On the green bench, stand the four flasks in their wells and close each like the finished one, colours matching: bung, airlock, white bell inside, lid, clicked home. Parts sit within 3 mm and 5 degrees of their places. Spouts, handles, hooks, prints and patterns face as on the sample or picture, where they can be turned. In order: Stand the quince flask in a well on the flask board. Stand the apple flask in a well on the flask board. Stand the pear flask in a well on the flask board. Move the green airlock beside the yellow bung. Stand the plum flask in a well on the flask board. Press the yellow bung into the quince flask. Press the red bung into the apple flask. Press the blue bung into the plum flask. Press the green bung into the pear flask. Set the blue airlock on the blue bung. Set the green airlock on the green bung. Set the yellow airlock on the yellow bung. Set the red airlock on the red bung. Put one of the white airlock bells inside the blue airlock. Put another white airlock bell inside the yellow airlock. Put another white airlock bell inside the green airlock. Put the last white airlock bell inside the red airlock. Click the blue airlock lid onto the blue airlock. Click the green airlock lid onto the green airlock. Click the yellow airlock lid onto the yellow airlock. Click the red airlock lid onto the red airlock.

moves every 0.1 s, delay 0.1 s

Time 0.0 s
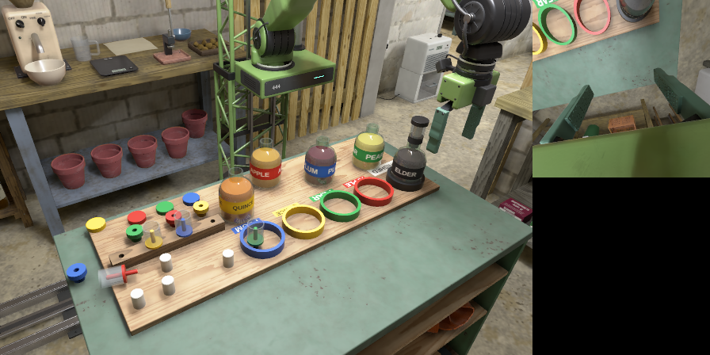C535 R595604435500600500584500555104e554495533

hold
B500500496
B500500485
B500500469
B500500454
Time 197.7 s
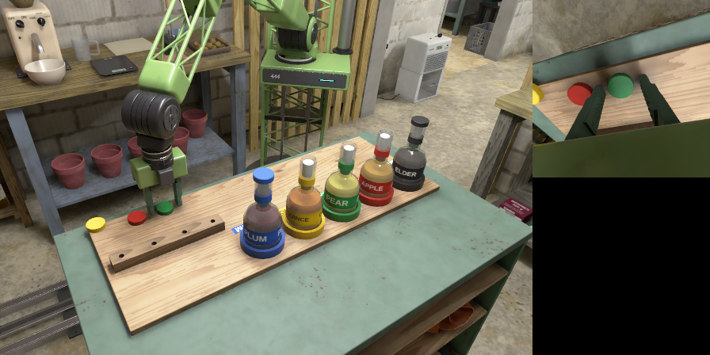C535 R442655435499600500583501556052e475529527

hold
R500501500
R500500500500500500460
R500500500500500500460
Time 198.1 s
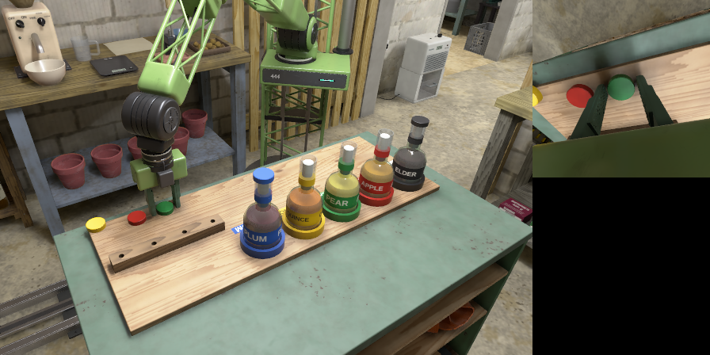C535 R441656435499600500583501556046e475530526

R500500500500500500460
hold
hold
hold
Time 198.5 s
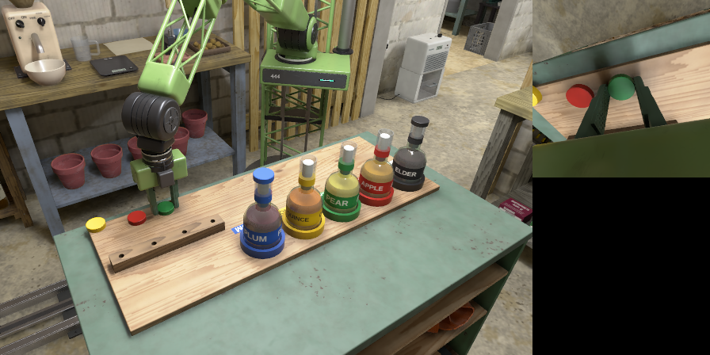C535 R441656435499600500583501556039e475530526

R500492500
R501484500
R505476500
R512475501
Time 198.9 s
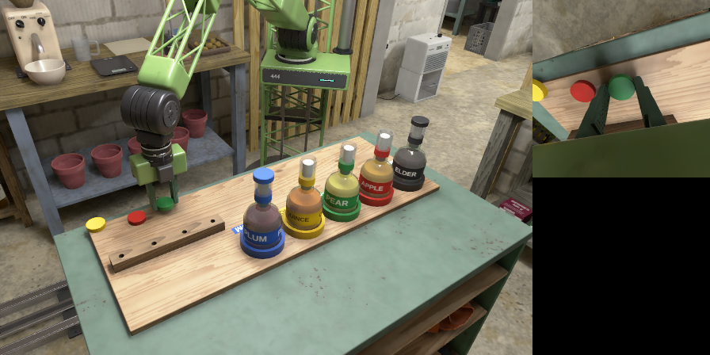C535 R442651435499600500583501556039e476528527

R527474501499500499500
R541475502498500498500
R550477502498500498500
R552478503
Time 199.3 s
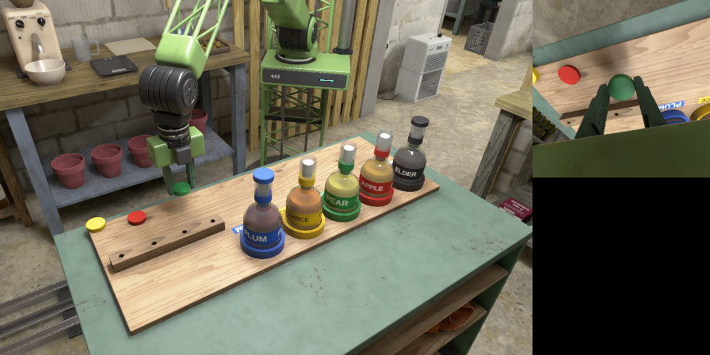C535 R455641436501600498583501556039e482518531

R552477502498500498500
R552478502498500498500
R551477503498500498500
R552478502498500498500
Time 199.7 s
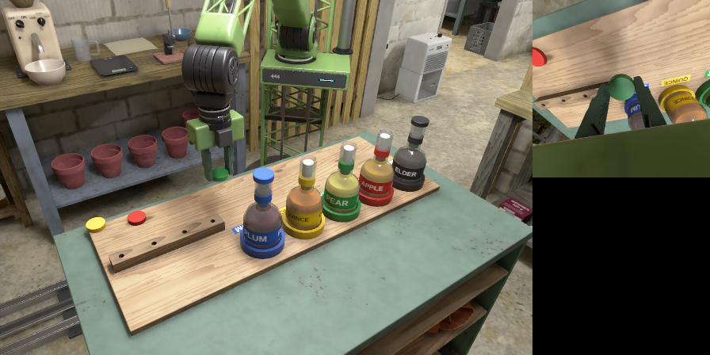C535 R477631437503600495583501556039e495508535

R551477502498500498500
R552477502498500498500
R552477502498500499500
R551478502498500499500
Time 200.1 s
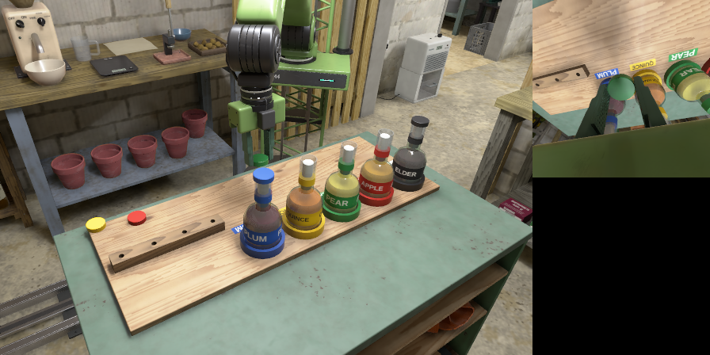C535 R499621438505600491583501555039e508499540

R551478502498500498500
R551477502498500498500
R552477503498500498500
R552479502498500498500
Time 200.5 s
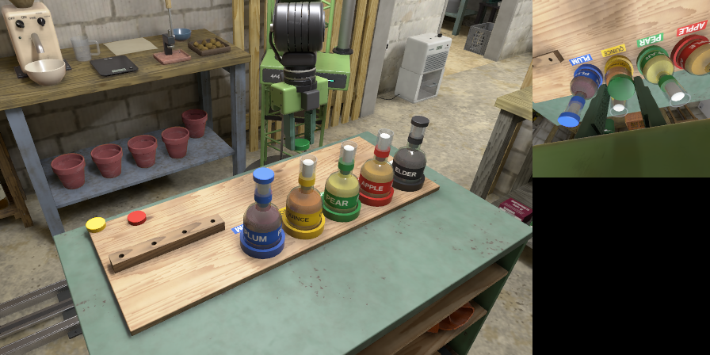C535 R521612440507599488583501555039e520491546

R550482502498500498500
R546487502498500499500
R534498501
R520508501499500499500
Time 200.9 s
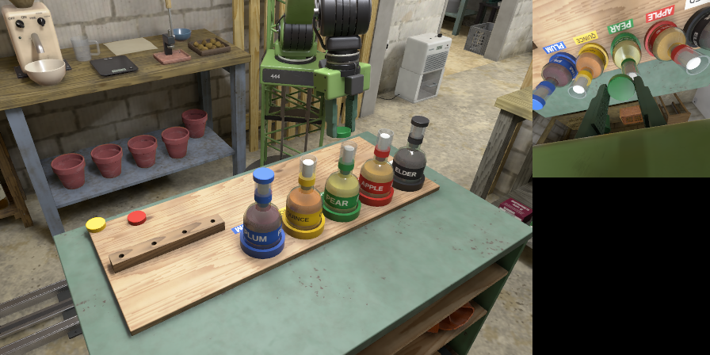C535 R542605441508599485583501555039e531487550

R508510500
hold
hold
hold
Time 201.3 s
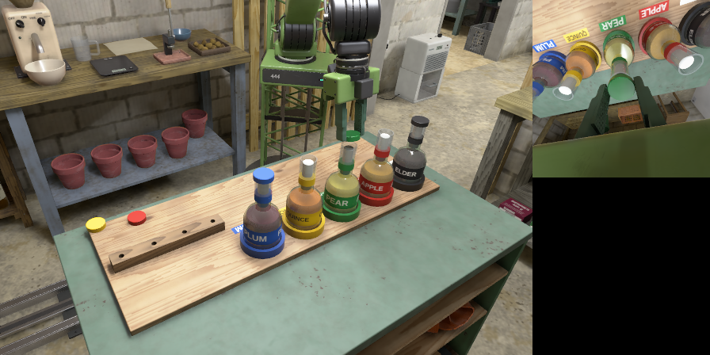C535 R545608441509598485583500555039e534487550

R499504500
R498508500
R498509500
R500507500
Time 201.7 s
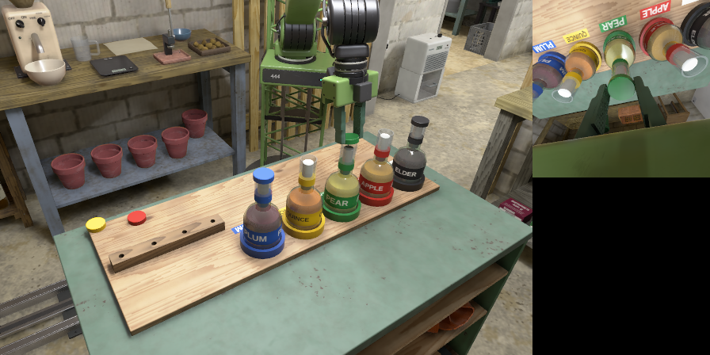C535 R545610441509598485583500555039e534488549

R501504499
R502503497501500501500
R501503498504500503500
R500504500508500505500
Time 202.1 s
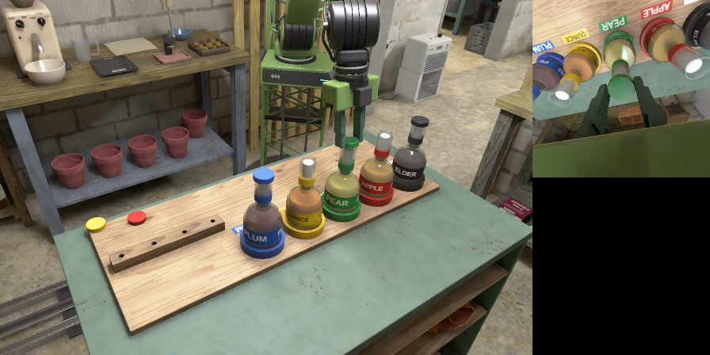C535 R545611440508599486583501555039e534489548

R499504501510500507500
R498504502509500506500
R499504502506500504500
R499504501
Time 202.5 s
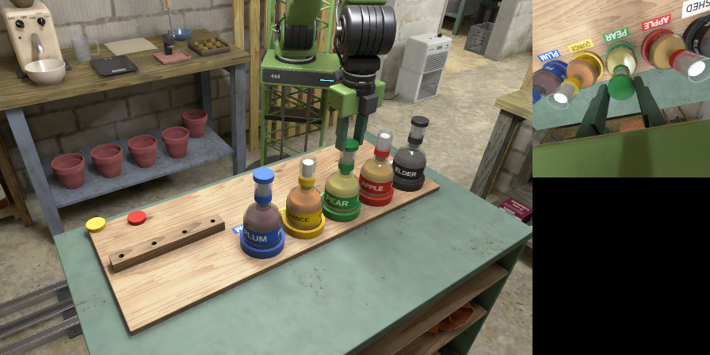C535 R545613441500600499583501555039e537495543

hold
R500503500
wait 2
R500502500
R500501500500500500515
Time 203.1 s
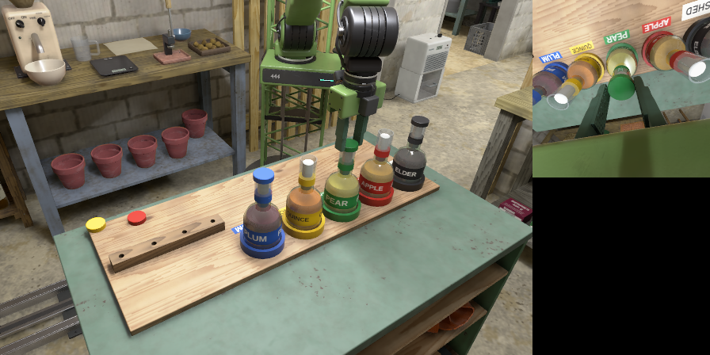C535 R545613441499600500583501555039e537495542

hold
hold
hold
hold
hold
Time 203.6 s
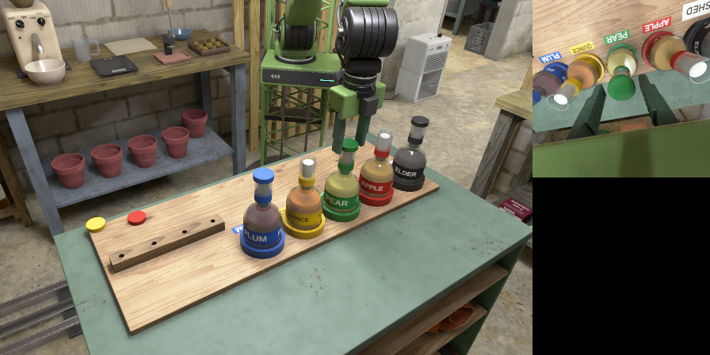C535 R544613441499600500583501555054e537495542

R501496500
R501492500
R500490500
R500491500
R500494500
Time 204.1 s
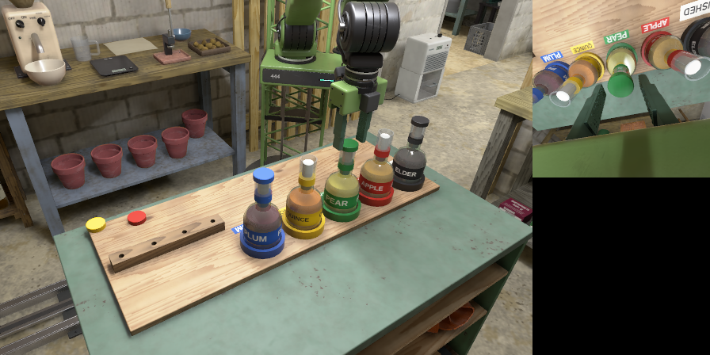C535 R545611441499600500583501555054e537494543

R500497500500500499460
R500501500500500499460
R500504500500500500461
R500506500
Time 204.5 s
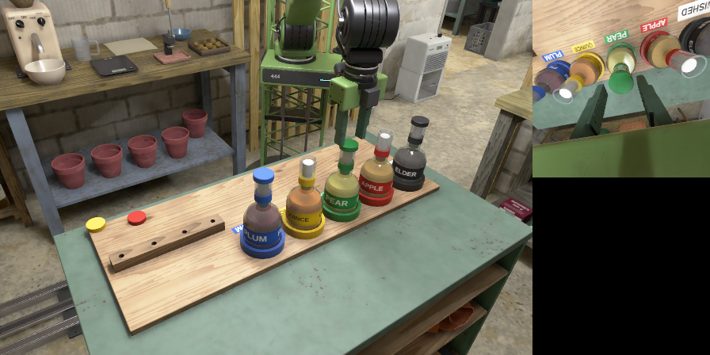C535 R545609441500600500583500555042e537494544

R500507500
R500508500
R500508500
R500509500
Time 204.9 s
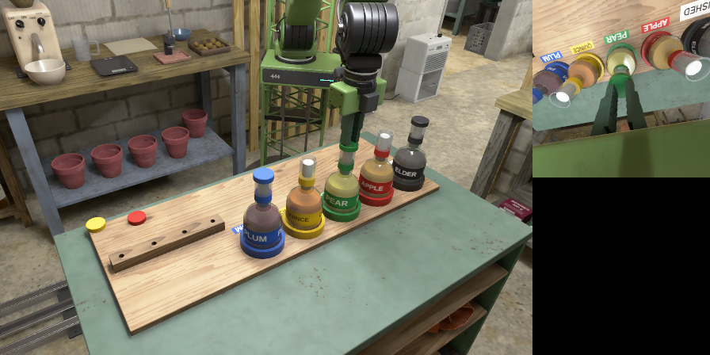C535 R545612441500600500583500555014e537495543

R500512500
R500517500
R500521500
hold
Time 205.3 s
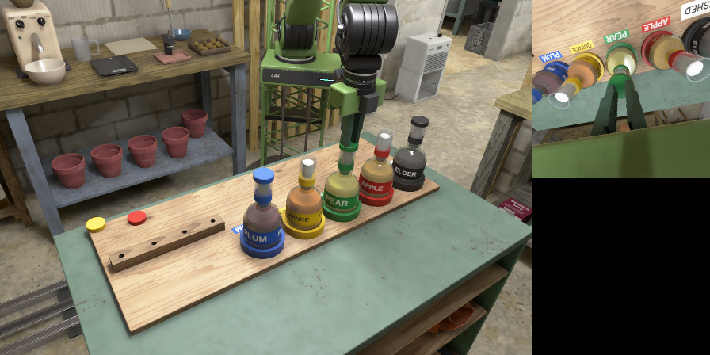C535 R545612441500600499583501555014e537495543

hold
R500514500
R500508500
R500505500
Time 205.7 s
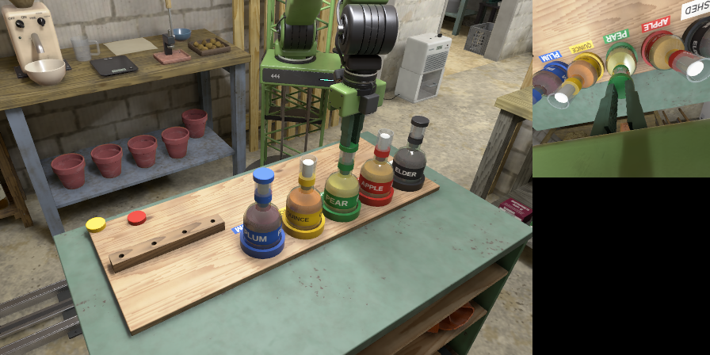C535 R545613441500600499583501555014e537495543

R500504500
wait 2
R499493500501500500540
R496483500501500500540
R485479498500500500540
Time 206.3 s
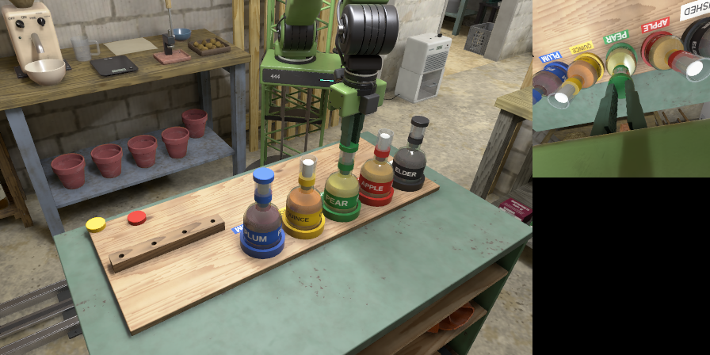C535 R545612441500600500583500555015e537495543

R472485496500500500532
R458499493500500500500
R450509493
R446515492
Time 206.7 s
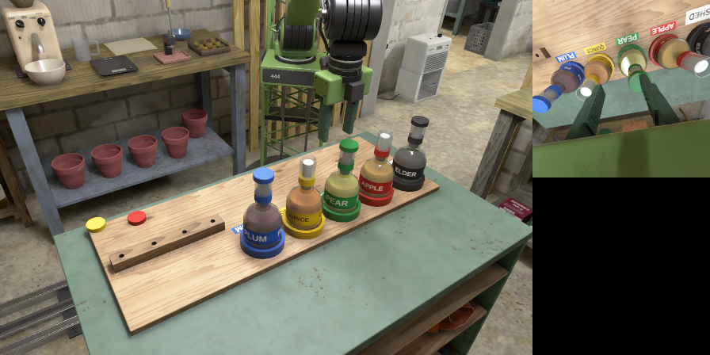C535 R534606439500600500583500555057e531493544

R446517492
R446516492
R446516492
R446517492
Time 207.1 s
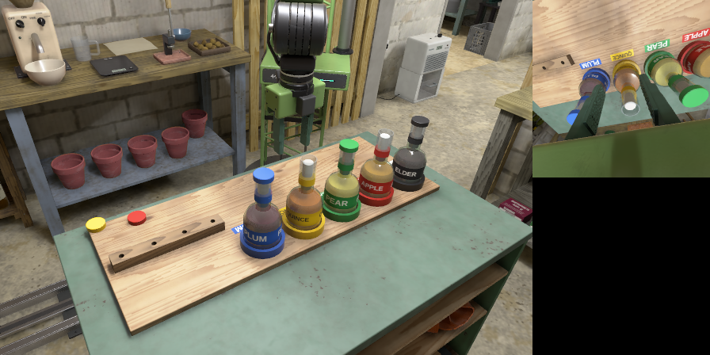C535 R511612436500600500583500555057e518499539

R446517492
R446517492
R446516492
R446516492
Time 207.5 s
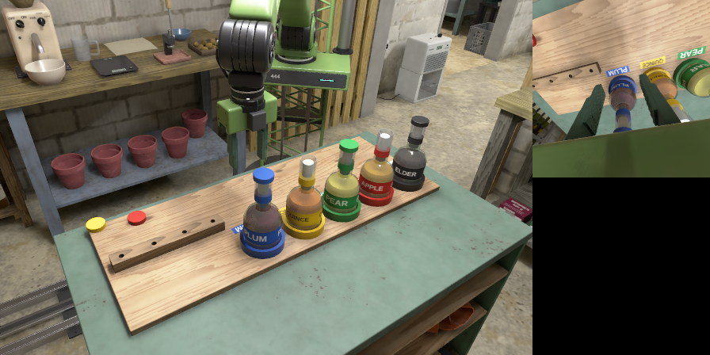C535 R488619432500600500583500555057e505506534

R446516492
R446517492
R446517492
R446517492
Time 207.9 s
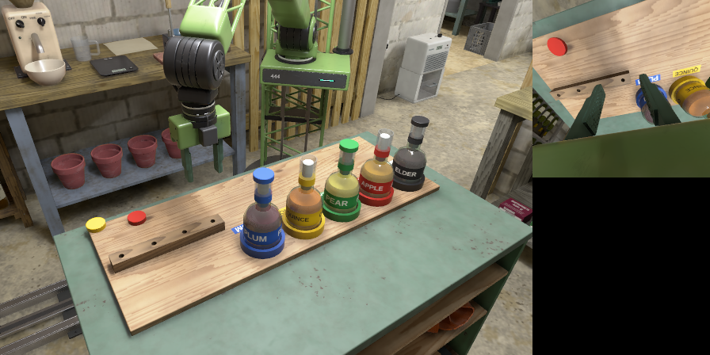C535 R464626428500600500583500555057e491516530

R446517492
R446516492
R446516492
R447517492
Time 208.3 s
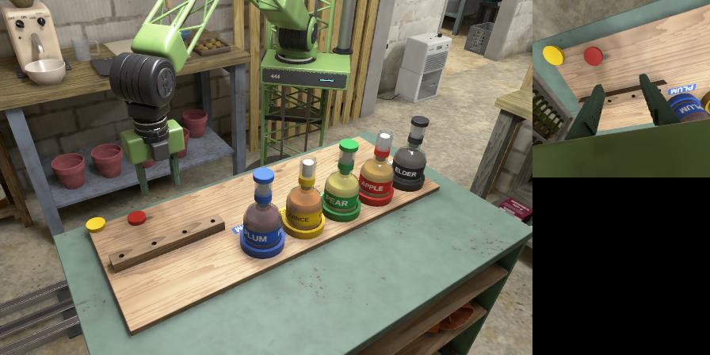C535 R441633425500600501583500555057e477529526

R446517492
R447516492
R450516492
R461515494
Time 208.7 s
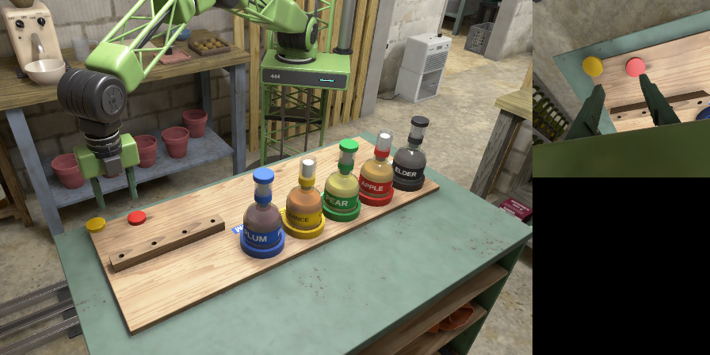C535 R418640421500600501583500555057e463546523

R475514496
R488507499
hold
R500500500
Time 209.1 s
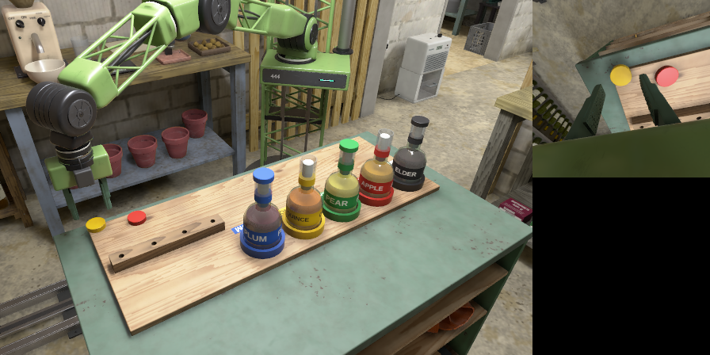C535 R406645419500600500583500555057e456559521

hold
hold
hold
R501508500
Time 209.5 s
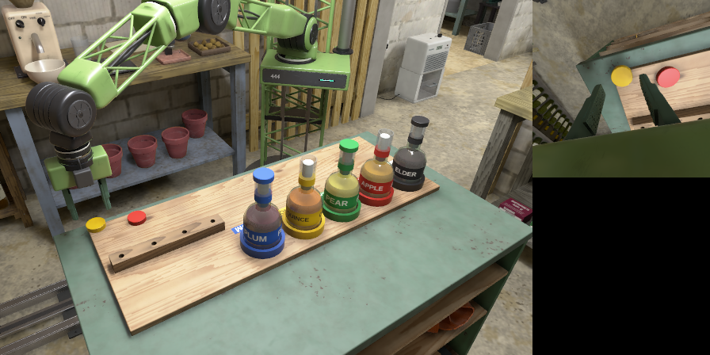C535 R406645419500600500583500555057e456559521

R501516500500500501500
R501519500
R500516500
R499513500
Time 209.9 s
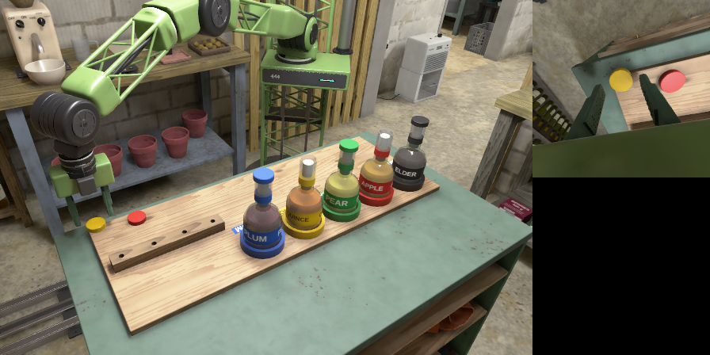C535 R407651419499600500583501555057e456560520

R500511500500500500491
R500507500
R500505500
hold
